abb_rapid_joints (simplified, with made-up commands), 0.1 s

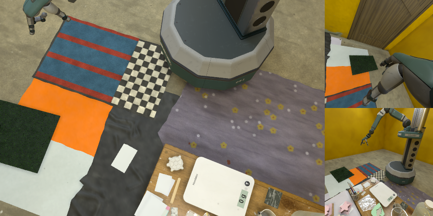R joints -1 57 94 -8 0, 683 11 291, 0 2 -100, 100 1 1, 71, tips 15 -12 123, 16 104 124, 6 44 82. Torso joints 471. Camera 546 610 1003, -11 -28 -95, -92 39 -1
MoveAbsJ [-0.8,57.0,94.1,-8.4,0.0], v10, fine, tool0;
g_MoveTo 71.3;
Set_thumb [15.1,-12.2,123.0];
Set_index [15.9,104.2,124.3];
Set_middle [5.8,44.1,81.5];
Set_torso [471.2];

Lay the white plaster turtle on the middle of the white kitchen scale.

MoveAbsJ [-0.8,57.1,94.1,-8.4,0.0], v10, fine, tool0;
g_MoveTo 71.7;
Set_thumb [15.0,-12.0,123.1];
Set_index [15.7,105.6,124.2];
Set_middle [5.8,43.1,75.5];
